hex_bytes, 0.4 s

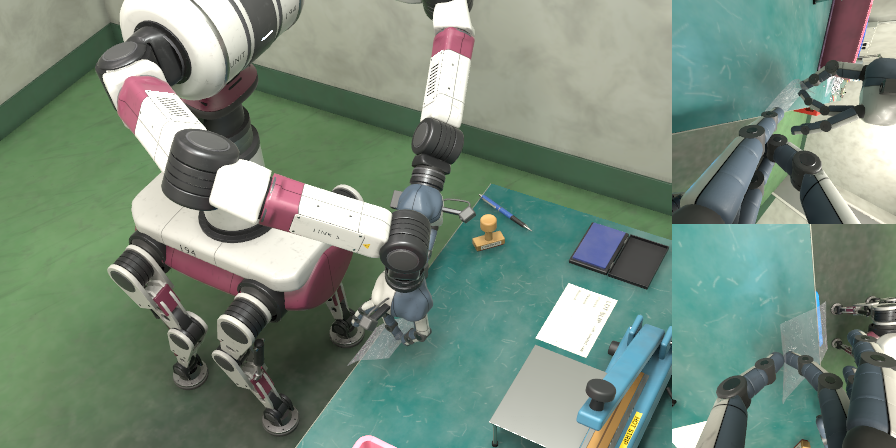R -33 1205 981, -8 99 7, -77 -11 62, 0, tips 0 -9 146, 23 78 145, 0 7 149, -23 78 145. L -21 1182 1107, -33 53 -78, -21 -85 -49, 0, tips 0 -23 137, 23 -9 156, 0 -31 156, -23 -9 156. Camera 1268, -8 69 72, 99 12 0

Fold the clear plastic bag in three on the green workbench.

7F079E827800800800FFF8008008008008008008008008008008008007FE8027FB7F37F27EBFFF8007FF80A800800800800808800800800800
